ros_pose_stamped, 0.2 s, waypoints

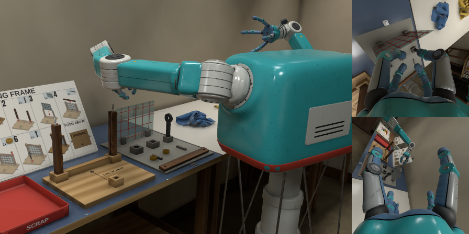R 496 -288 451, 10 99 -7, 99 -10 7, 126, tips 0 -73 123, 72 0 123, 0 72 123, -72 0 123. L 634 236 220, 17 -57 -80, 64 -56 53, 34, tips 0 27 122, 20 0 122, 0 -21 122, -21 0 122. Base. Camera -737 916 599, 79 -53 -30, -55 -84 4
right_pose: {position: {x: 0.4964, y: -0.2881, z: 0.4505}, orientation: {x: -0.525, y: -0.509, z: -0.522, w: 0.438}}
right_gripper: {position: 0.1261}
right_thumb: {thumb_x: 0.0000, thumb_y: -0.0726, thumb_z: 0.1232}
right_index: {index_x: 0.0724, index_y: 0.0000, index_z: 0.1233}
right_middle: {middle_x: 0.0000, middle_y: 0.0724, middle_z: 0.1233}
right_ring: {ring_x: -0.0724, ring_y: 0.0000, ring_z: 0.1233}
left_pose: {position: {x: 0.6344, y: 0.2355, z: 0.2205}, orientation: {x: 0.883, y: 0.351, z: -0.028, w: 0.311}}
left_gripper: {position: 0.0340}
left_thumb: {thumb_x: 0.0000, thumb_y: 0.0266, thumb_z: 0.1225}
left_index: {index_x: 0.0205, index_y: 0.0000, index_z: 0.1218}
left_middle: {middle_x: 0.0000, middle_y: -0.0207, middle_z: 0.1221}
left_ring: {ring_x: -0.0212, ring_y: 0.0000, ring_z: 0.1219}
base: {forward: 0.0000, left: 0.0000, turn_left: 0.000}

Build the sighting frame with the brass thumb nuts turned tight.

right_pose: {position: {x: 0.4963, y: -0.2882, z: 0.4507}, orientation: {x: -0.524, y: -0.510, z: -0.523, w: 0.438}}
left_pose: {position: {x: 0.6497, y: 0.2149, z: 0.1878}, orientation: {x: 0.839, y: 0.448, z: -0.059, w: 0.304}}
left_gripper: {position: 0.0384}
left_thumb: {thumb_x: 0.0000, thumb_y: 0.0255, thumb_z: 0.1230}
left_index: {index_x: 0.0258, index_y: 0.0000, index_z: 0.1234}
left_middle: {middle_x: 0.0000, middle_y: -0.0256, middle_z: 0.1238}
left_ring: {ring_x: -0.0255, ring_y: 0.0000, ring_z: 0.1236}
